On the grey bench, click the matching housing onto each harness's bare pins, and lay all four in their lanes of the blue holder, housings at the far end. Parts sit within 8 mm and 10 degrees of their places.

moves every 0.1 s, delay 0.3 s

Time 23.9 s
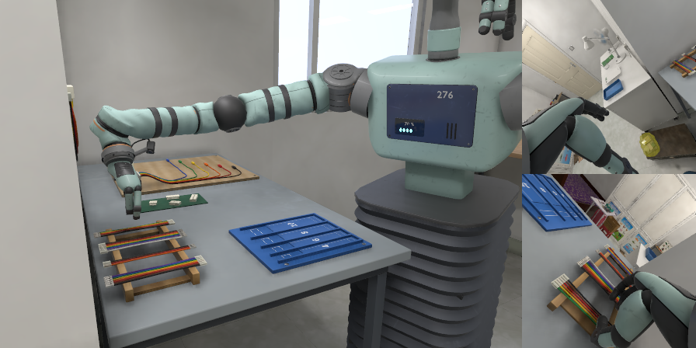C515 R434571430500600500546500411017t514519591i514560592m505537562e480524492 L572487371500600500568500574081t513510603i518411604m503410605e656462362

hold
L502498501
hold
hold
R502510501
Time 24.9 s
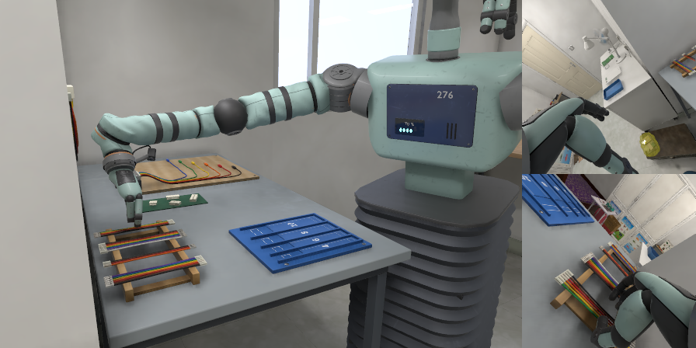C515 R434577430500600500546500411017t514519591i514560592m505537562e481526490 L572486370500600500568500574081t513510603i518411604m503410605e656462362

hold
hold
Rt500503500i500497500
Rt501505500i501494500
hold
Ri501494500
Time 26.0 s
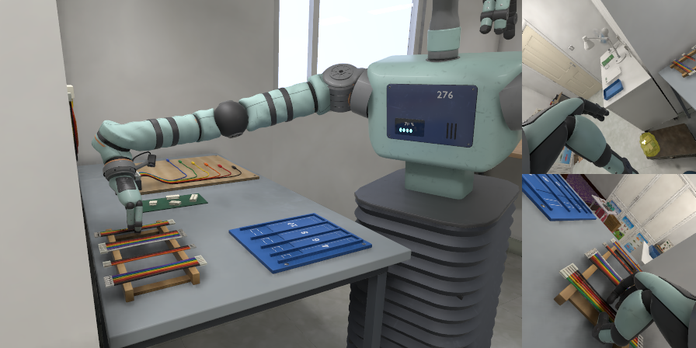C515 R434579430500600500546500411008t514523591i515551593m505537562e481527489 L572486370500600500568500574081t513510603i518411604m503410605e656462362

R503494501t500504499i500497499
R504490500m500500497
R509487500
R515484500m500500497
R527482499i501496498
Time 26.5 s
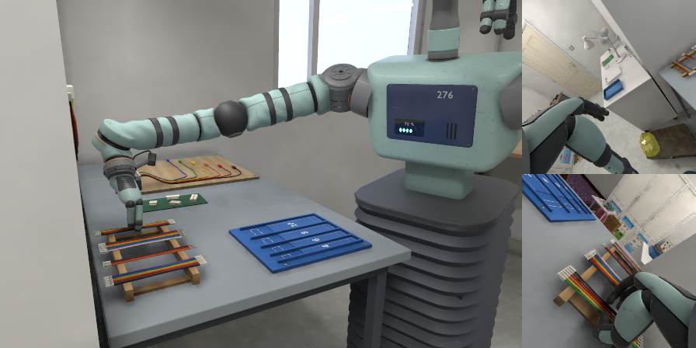C515 R435577430500600500546500411008t514524591i515552592m505537559e481527491 L572486370500600500568500574081t513510603i518411604m503410605e656462362

R540481497e498497534
R549483496e499494533
R555486496
R557489496
R557492495
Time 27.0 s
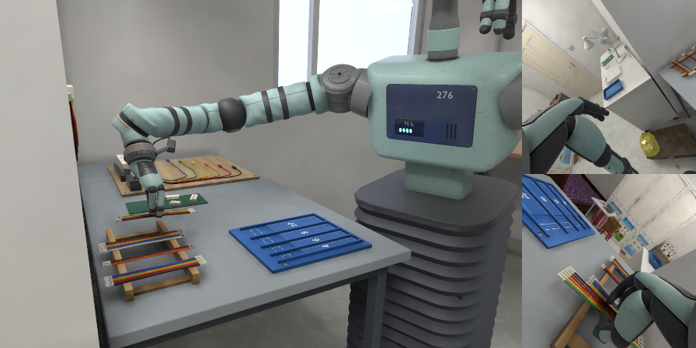C515 R452569428499600500546501411008t514524591i515552592m505537556e480525508 L572486370500600500568500574081t513510603i518411604m503410605e656462362

R556494495
R556495495
R557496495
R557498495
R557500495
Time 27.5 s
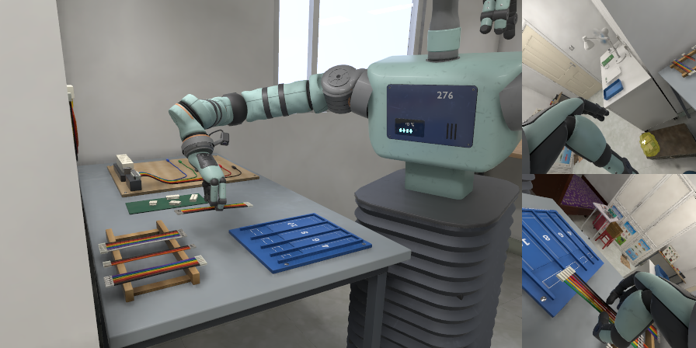C515 R483565426499600500546501411008t514524591i515552592m505537556e480523517 L572486370500600500568500574081t513510603i518411604m503410605e656462362

R557502495
R556505495
R553508495
R540512497
R525513499
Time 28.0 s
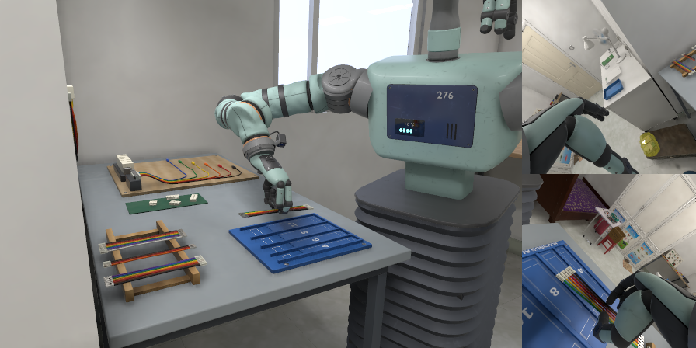C515 R511566423500600500546500411008t514524591i515552592m505537556e480525514 L572486370500600500568500574081t513510603i518411604m503410605e656462362

R512508500
R504501500
hold
hold
hold
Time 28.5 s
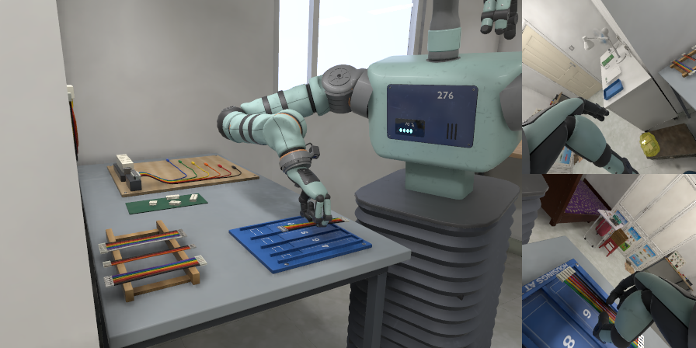C515 R526572421500600500546500411008t514524591i515552592m505537556e481532507 L572486370500600500568500574081t513510603i518411604m503410605e656462362

hold
R500500501
hold
R500499501
R500499501
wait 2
R500508502500502500500
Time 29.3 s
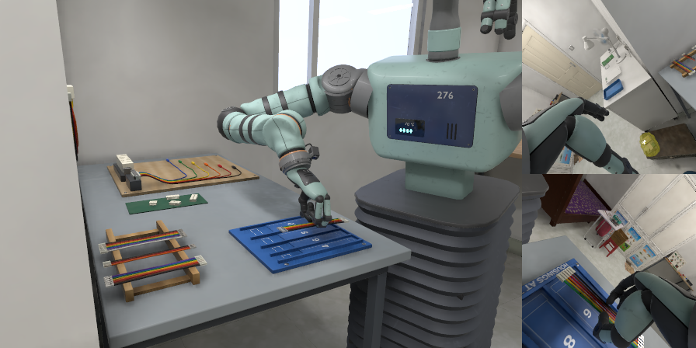C515 R526572422500600500546500411008t514524591i515552592m505537556e481532507 L572486370500600500568500574081t513510603i518411604m503410605e656462362

R499516503500503501500
R500515502
R501511501
R500506500
R500502500
R501500501
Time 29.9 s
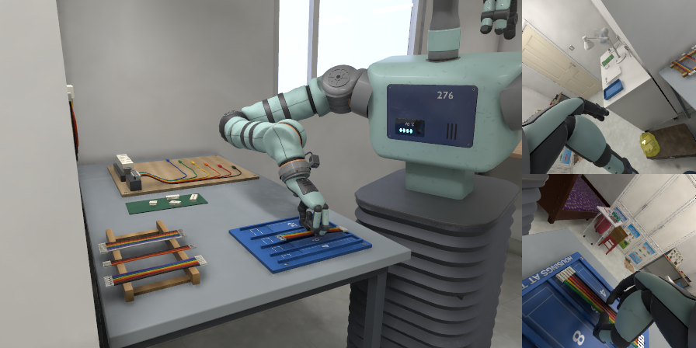C515 R525578422500600500544500410008t514524591i515552592m505537556e483535508 L572486370500600500568500574081t513510603i518411604m503410605e656462362

R501500501
hold
hold
Rt500501499i500498499
R501499501500500500500t500499500i500499500
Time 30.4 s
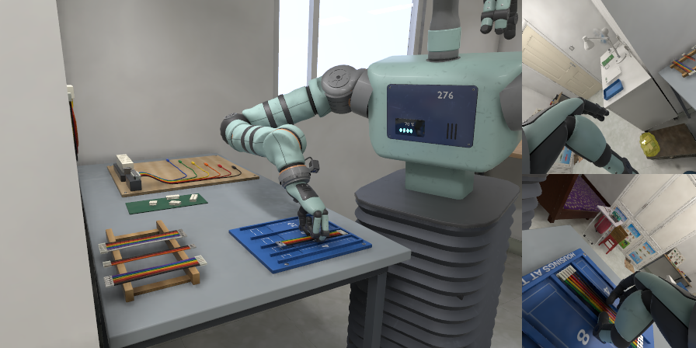C515 R525580422499600500544500410008t514524591i515552592m505537556e483537509 L572486370500600500568500574081t513510603i518411604m503410605e656462362

R501498501i500501500
Rt500498500i500502500
R500496501t500497500i500505500m500500501
R500495501t499497500i499506500m500500503
R501492500t500498500i499505500m500500505
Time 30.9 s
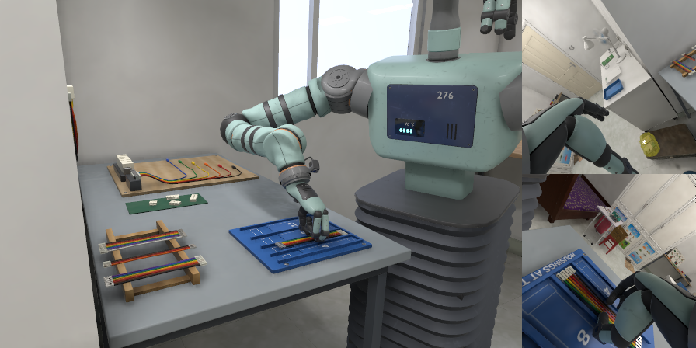C515 R525580422500600500544500410009t514523591i515552592m505537556e483537509 L572487370500600500568500574081t513510603i518411604m503410605e656462362

R500489501
R496485504m500500503
R490482508
R478481517500504500500
R465482526500508500500m500500501e500474539
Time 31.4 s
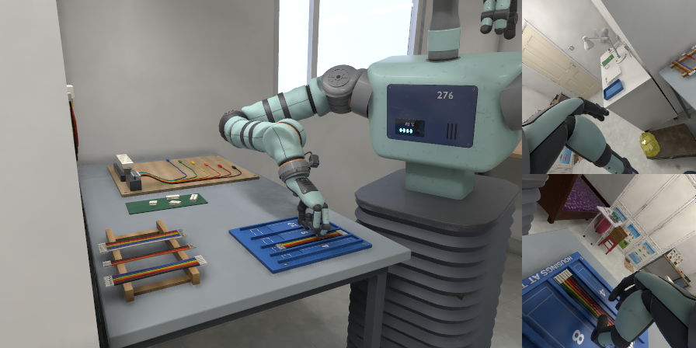C515 R524575423500600500544500410015t514520591i514558592m505537561e482533509 L572487370500600500568500574081t513510603i518411604m503410605e656462362

R459486531500509500500
R458490532500509500500
R457493532500510500500
R456494532501510500500
R457496532501509500500
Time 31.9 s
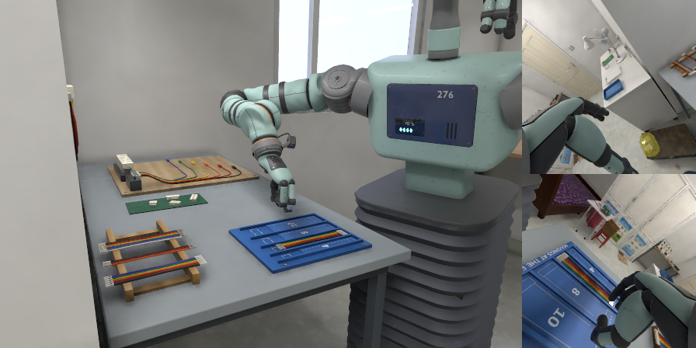C515 R506567436500600500531500405015t514520591i514559592m505536562e483518529 L572486371500600500568500574081t513510603i518411604m503410605e656462362

R457497532500509500500
R457498532500509501500
R457499532500509501500
R457500532501510500500
R457501532501510500500
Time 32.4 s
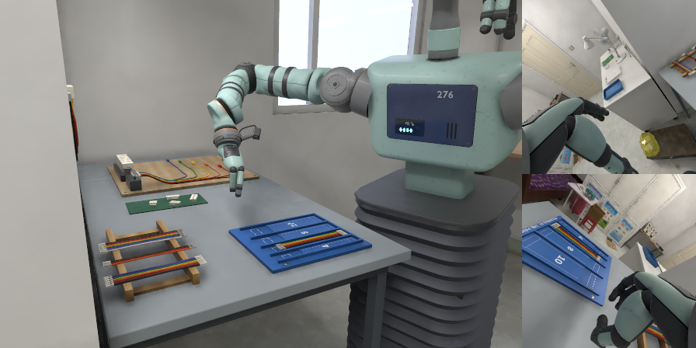C515 R481566454500600500514499401015t514520591i514559592m505536562e491499545 L572486370500600500568500574081t513510603i518411604m503410605e656462362

R457503532500509501500
R458505532500509501500
R458507532500509501500
R461510530500509500500
R471513523501510500500
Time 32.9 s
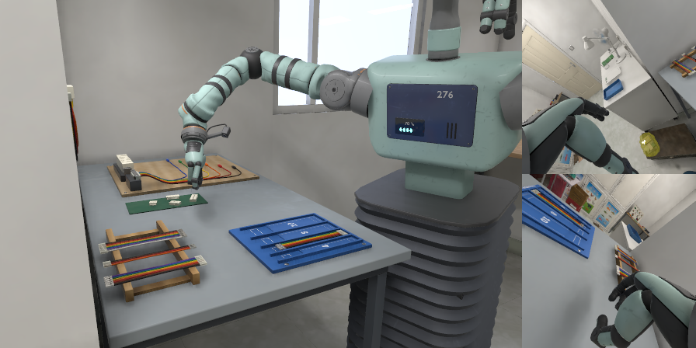C515 R456568472500600500495500400015t514520591i514559592m505536562e494491547 L572486370500600500568500574081t513510603i518411604m503410605e656462362

R482514515501509501500
R493508507501505501500
R500501502
hold
hold
